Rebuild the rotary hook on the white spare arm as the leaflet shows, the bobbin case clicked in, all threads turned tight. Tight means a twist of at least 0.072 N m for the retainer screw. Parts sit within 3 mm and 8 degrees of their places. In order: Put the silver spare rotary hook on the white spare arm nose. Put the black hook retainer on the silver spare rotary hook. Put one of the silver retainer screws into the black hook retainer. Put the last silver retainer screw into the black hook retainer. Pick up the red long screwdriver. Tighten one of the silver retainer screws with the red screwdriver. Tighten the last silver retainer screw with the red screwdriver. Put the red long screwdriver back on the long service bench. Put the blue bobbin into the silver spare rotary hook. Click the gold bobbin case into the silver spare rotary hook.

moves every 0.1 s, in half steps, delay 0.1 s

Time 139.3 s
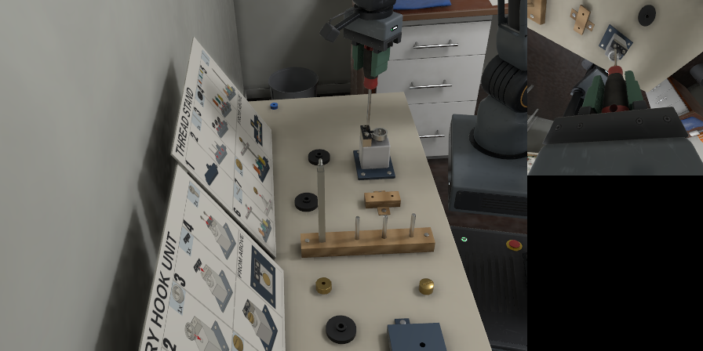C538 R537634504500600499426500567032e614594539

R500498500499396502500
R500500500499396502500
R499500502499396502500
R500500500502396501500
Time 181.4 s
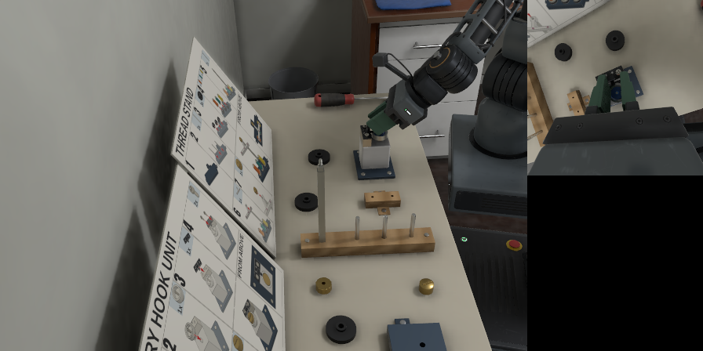C538 R540669508431570518524500597019e630592548

R500500500
hold
hold
hold
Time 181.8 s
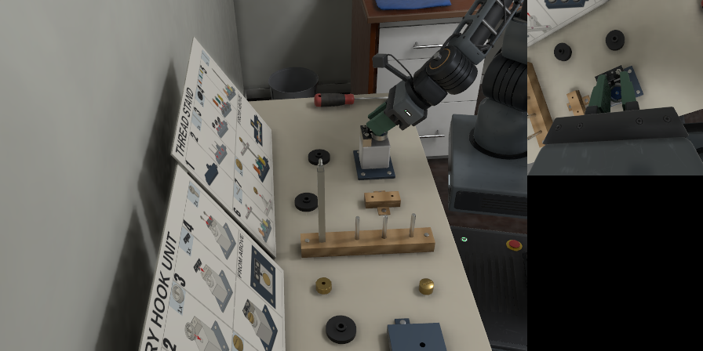C538 R540669508431570518524500597019e630592548

hold
hold
R500500500500500500510
R500500500500500500506
hold
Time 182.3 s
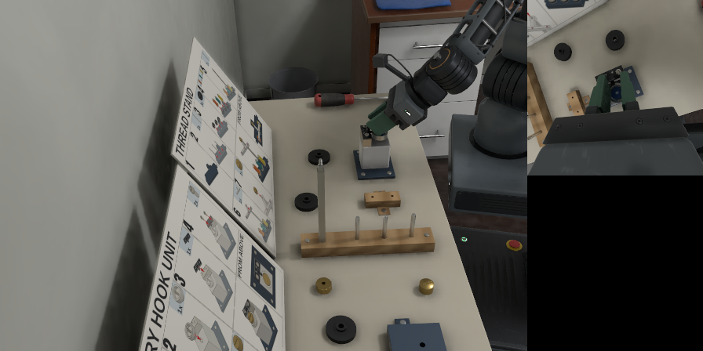C538 R540669508431570518524500597019e630592548

hold
hold
hold
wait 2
R500492500
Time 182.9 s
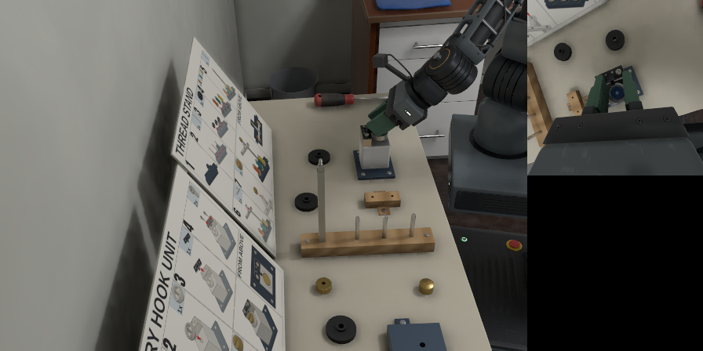C538 R541669508431570518524500597025e630592548

R500484500
R500476500
R499468496500498500510
R496458478500496500500
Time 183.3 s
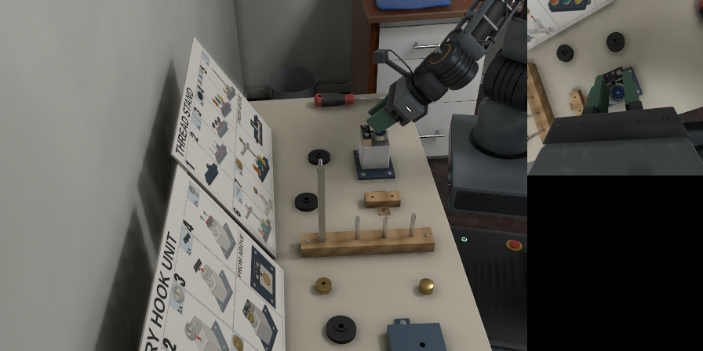C538 R540666508431570518524500597025e632592549

R493450454500492500500
R489454426500486500500
R487460406500482500500
R486466393500478500500
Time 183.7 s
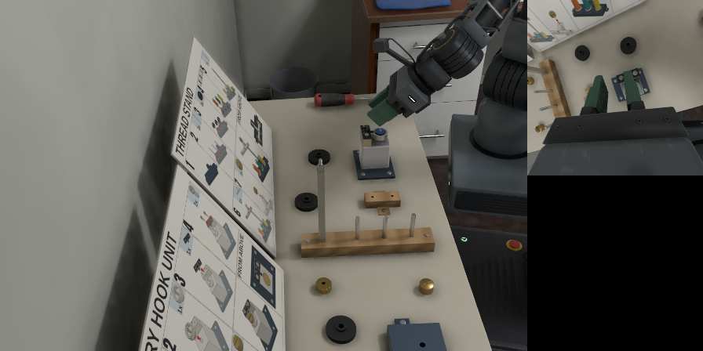C538 R539656498430570513518500598033e630592548

R489474390500476500500
R494484388498474499500
R497494386498472499500
R501502385499470502500
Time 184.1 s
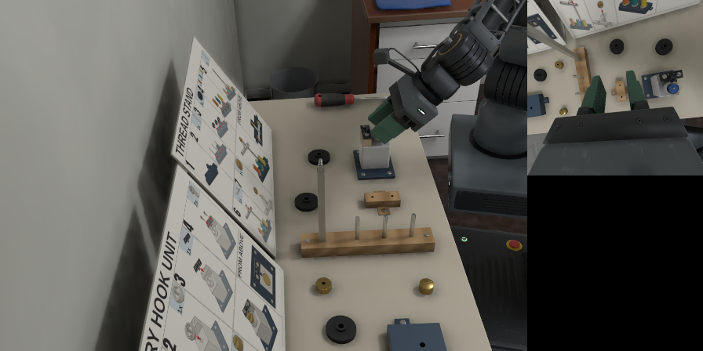C538 R536651474430571501501499600035e622593538

R508514385499468502500
R515526388500468500500
R520534393498470499500
R525548397498472501500
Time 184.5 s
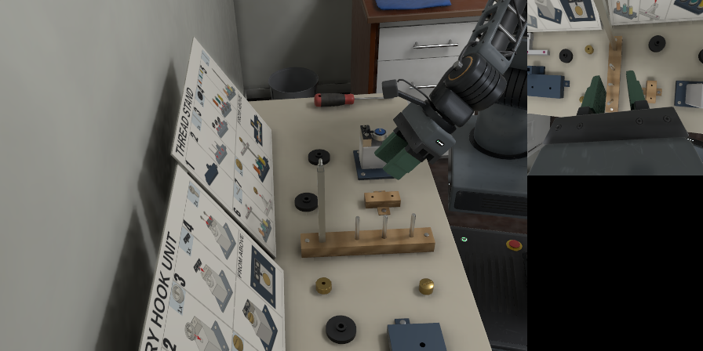C538 R538653449431571486479499598035e616596526

R530560407499472502500
R535570421500474500500
R538576430498478499500
R535572446498482499500
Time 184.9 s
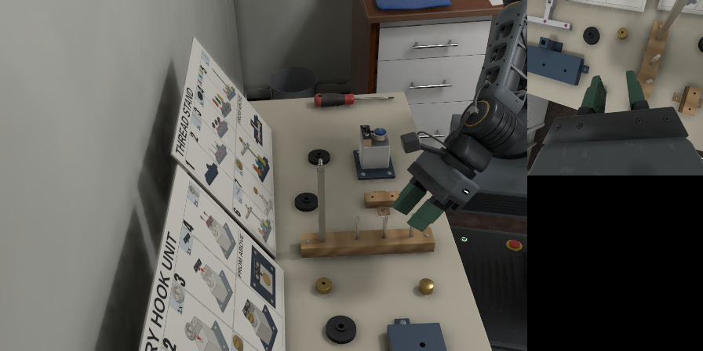C538 R544666428435571472459499591035e612601514

R532568457500486500500
R521556471500490500500
R513542483498494499500
R506522494
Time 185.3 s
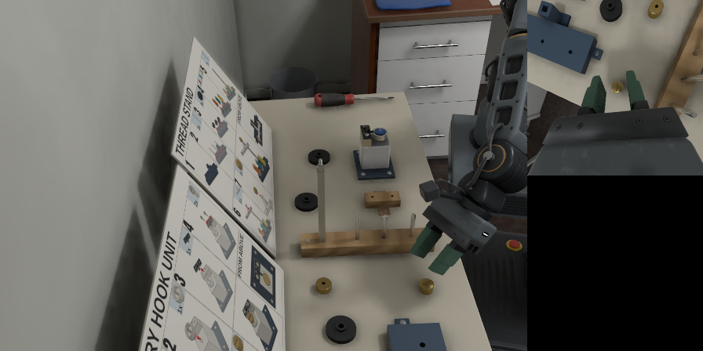C538 R550680418439571465450499586035e611605505

R502506499500498500500
R500500500
hold
R498502499
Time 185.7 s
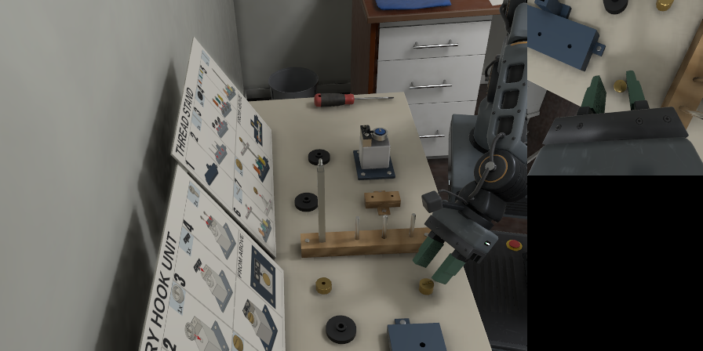C538 R551683417439571464448500586035e610606504

R494510500
R489520501
R491524502
R494524500
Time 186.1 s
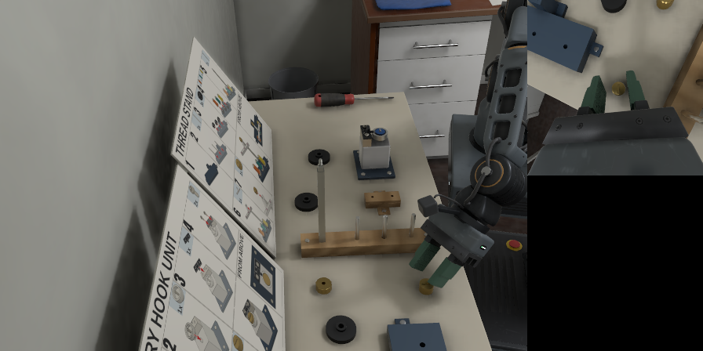C538 R550686417439571464448500586035e609607503

R498518499
R498510499
R500504500
hold
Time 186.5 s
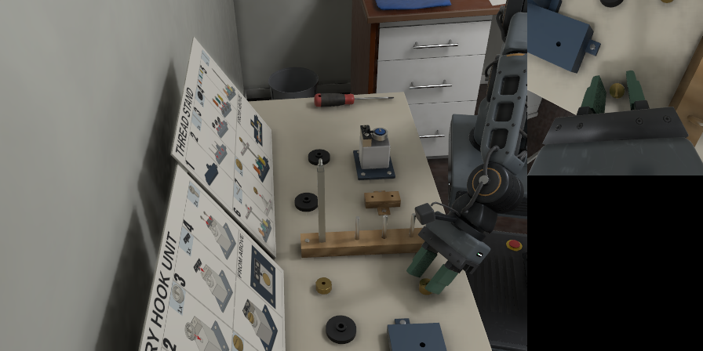C538 R549689417439571464448500586035e608609501

hold
R499500502500502500465
hold
hold
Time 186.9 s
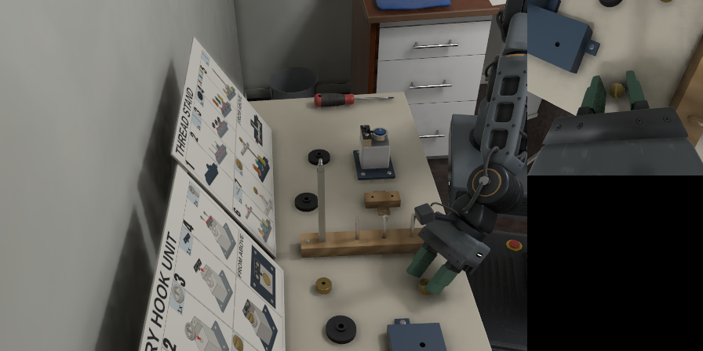C538 R549689417439571464449500586035e608609501

hold
hold
hold
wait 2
R500490500
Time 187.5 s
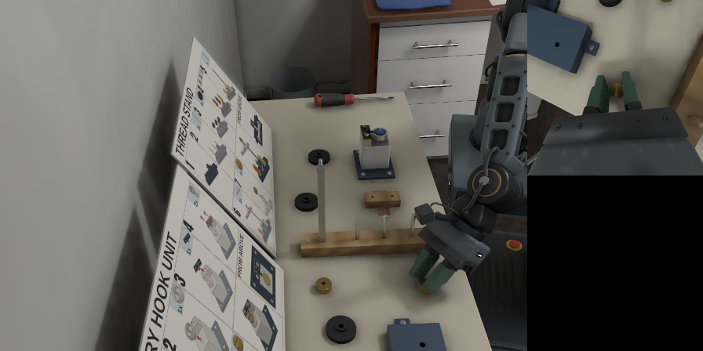C538 R549689417439571464449500586023e608609501

R499476502
R494450513500504500500
R488426526500508500500
R480410546500514500500
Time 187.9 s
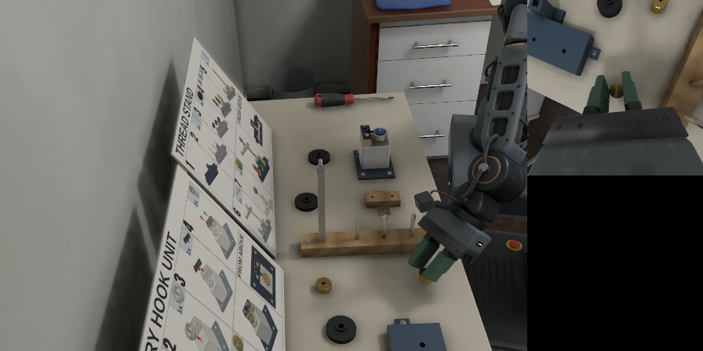C538 R548682419438571465451500587023e609607504

R473404563500520500500
R474410578501526498500
R479420590501530498500
R488436603502532501500
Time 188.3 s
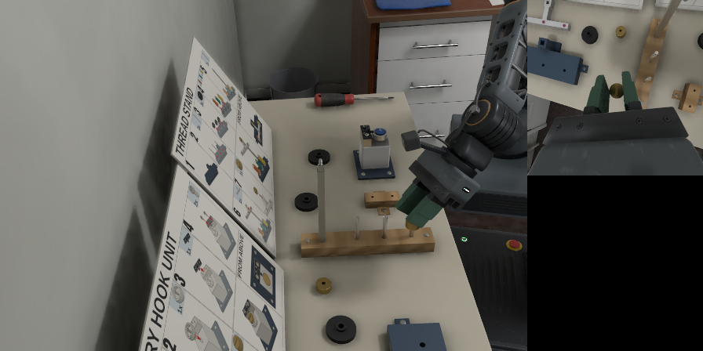C538 R543662434434571475465500594023e613599516

R492450617502532501500
R498464623500534500500
R504478625500534500500
R512494625502534501500
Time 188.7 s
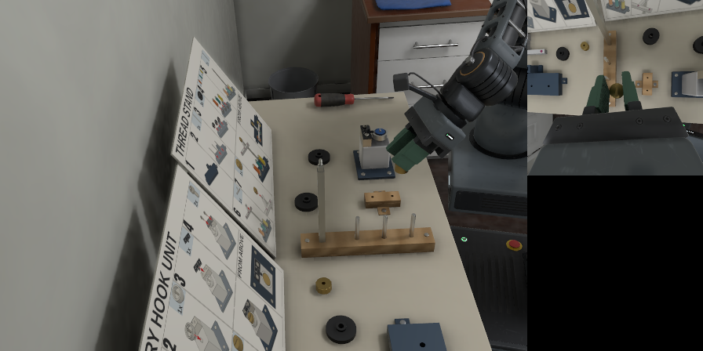C538 R542651459430571492489501599023e619594531

R516506626502532501500
R521518623502530499500
R525526618501528498500
R524532608500524500500
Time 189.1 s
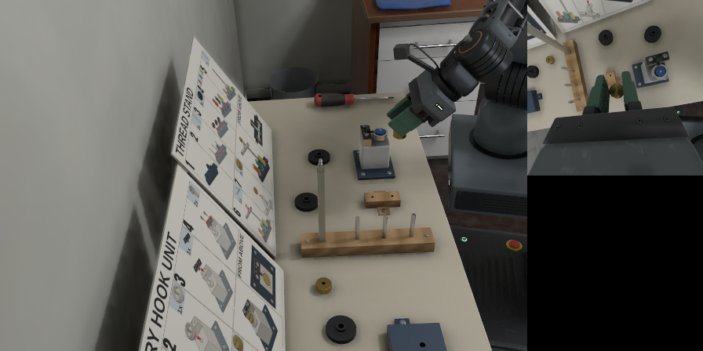C538 R547653486430571508512500599023e628592546

R520534592502518501500
R515534567502512501500
R510530543500508500500
R506518521
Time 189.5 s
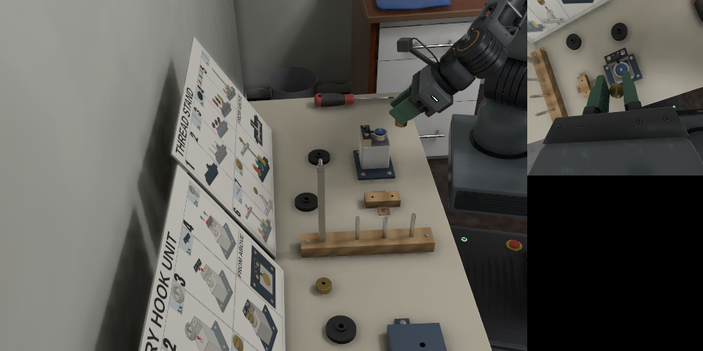C538 R551660504431570516523500597023e636593556

hold
R500502500
hold
R498500499
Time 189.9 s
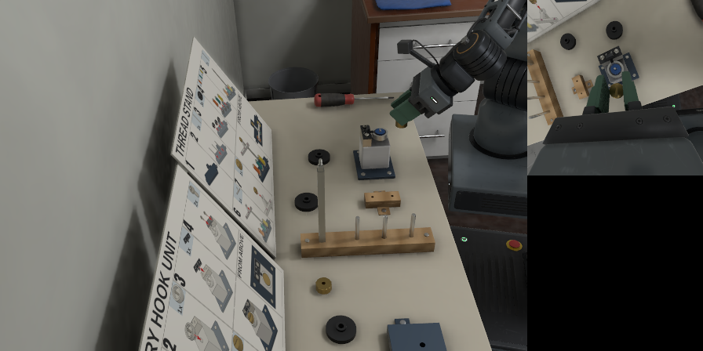C538 R552661505431571517524500597023e637594557

R484500504
R469502505
R462504507
R460504507
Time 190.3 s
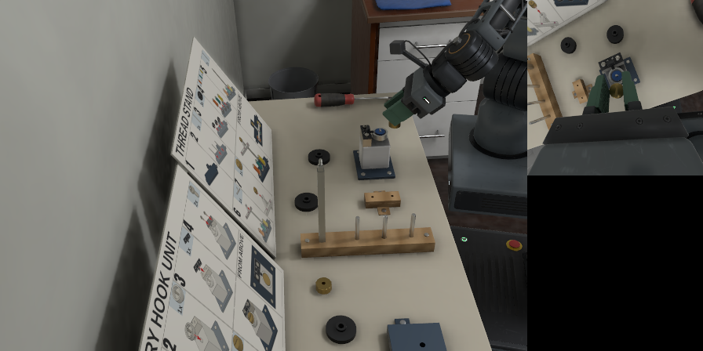C538 R547662506431571517524500597023e636593555

R469510505
R480516504
R491514503
R498512501
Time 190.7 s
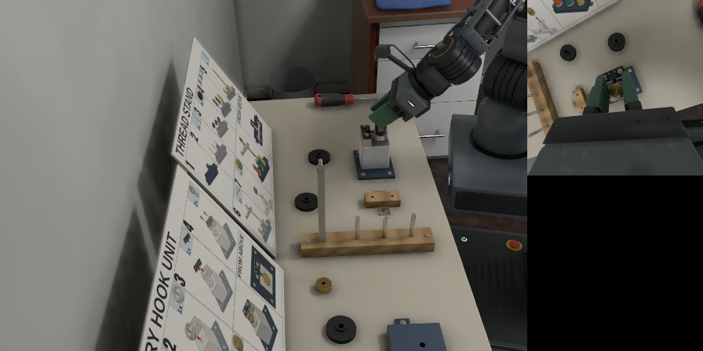C538 R541664507431571517524500597023e633593550

hold
hold
R500500500
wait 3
R502502501
R502504501
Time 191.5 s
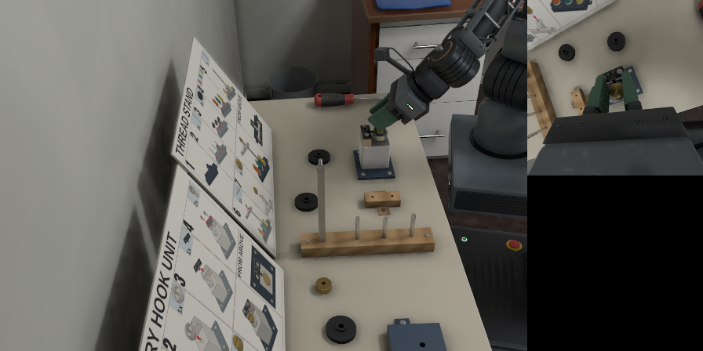C538 R541666507431571517524500597023e632592550

R500506500
R500508500
R500510500
R500510500
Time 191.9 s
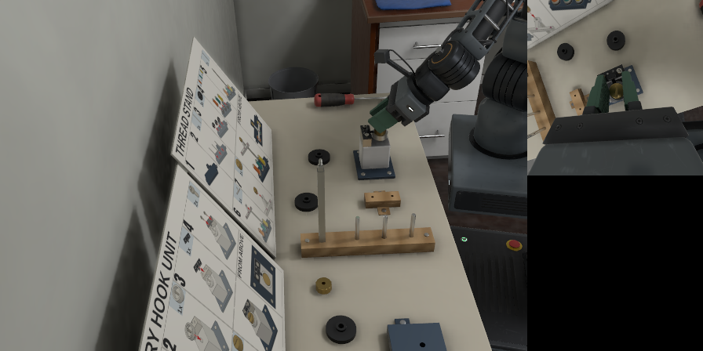C538 R541667507431571517524500597023e632592549

R500508500
R499508502
R500500500
hold
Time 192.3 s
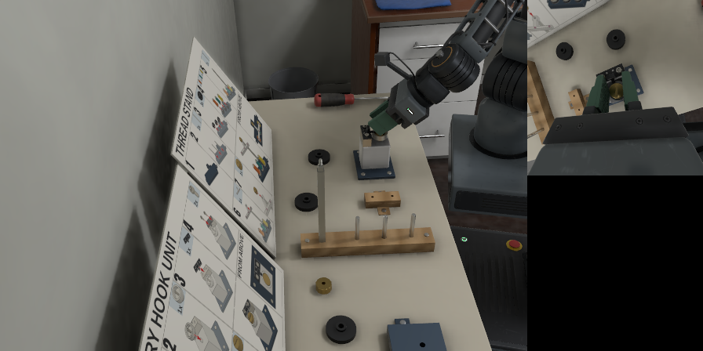C538 R541668507431570517524501597023e631592549

hold
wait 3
R499504502
R499508502
R499512502
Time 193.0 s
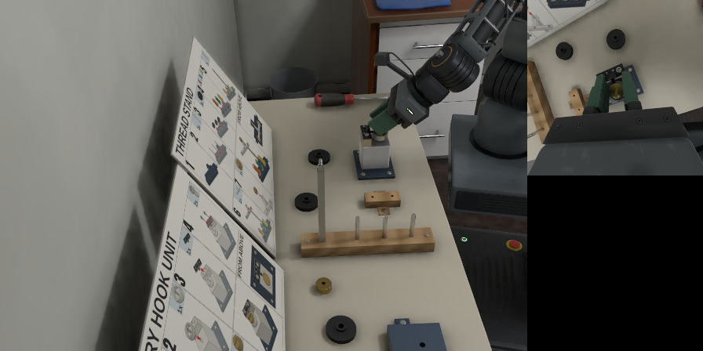C538 R541668507431571517524500597023e631592549

R499518502
R499520502
R500522500
hold
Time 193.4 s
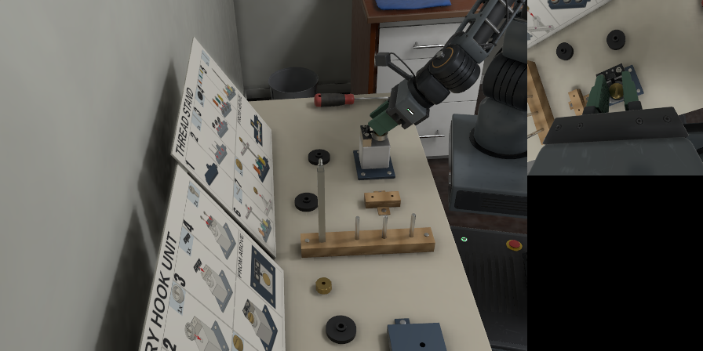C538 R541668507430570517524501597023e631592549

R498520501501500496500
R499510502
R499502502
R499500502
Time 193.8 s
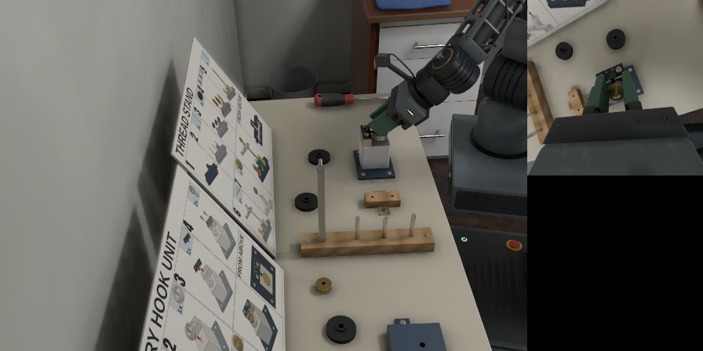C538 R541669507431570517524500597024e631592549

hold
hold
R500498500
R500496500
hold
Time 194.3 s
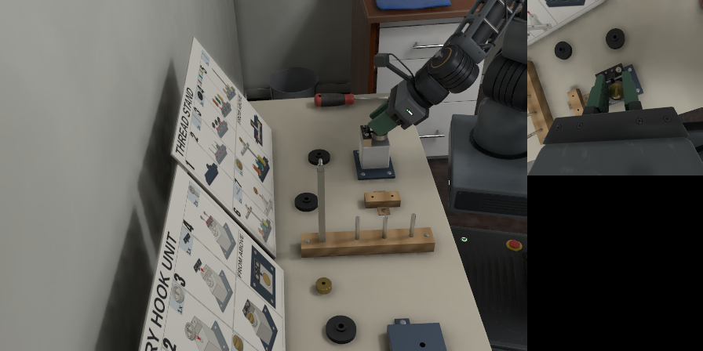C538 R541669507432571517524500597024e631592549

R500496500
hold
hold
R500498500
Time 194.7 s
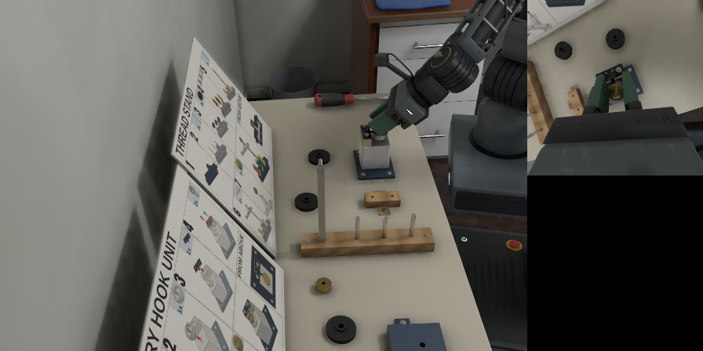C538 R541669507432571517524500597024e631592549

R500500500
R500502500
hold
hold
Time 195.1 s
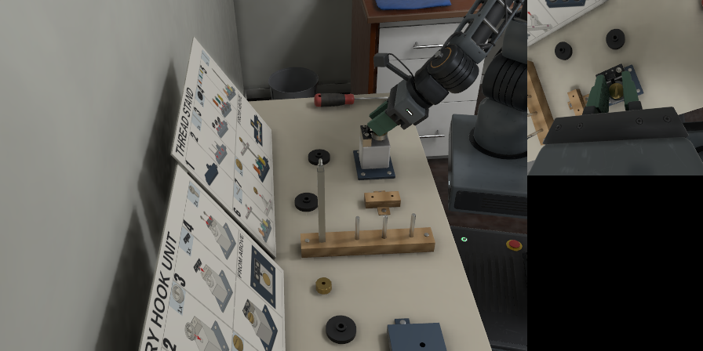C538 R541669507431571517524500597024e631592549

hold
R502500501500500500510
R502500501500500500506
hold
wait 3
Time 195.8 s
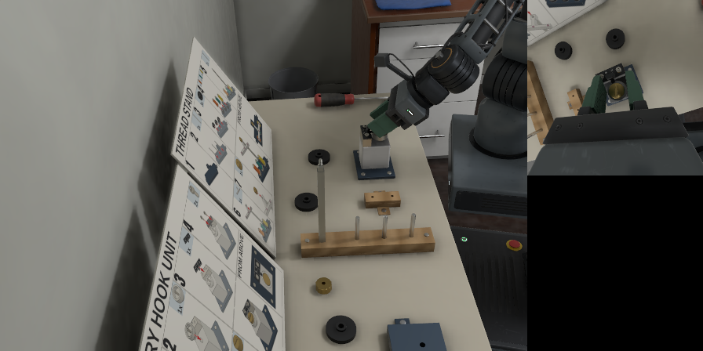C538 R541669507431571517524500597031e631592549

hold
hold
R500492500
R500484500
R500476500
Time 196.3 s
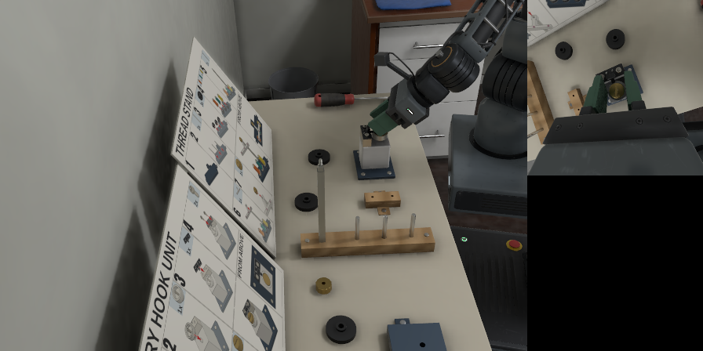C538 R541668507431571517524500597030e631592549

R502468501500500500520
R511458497
R525448493
R540442491
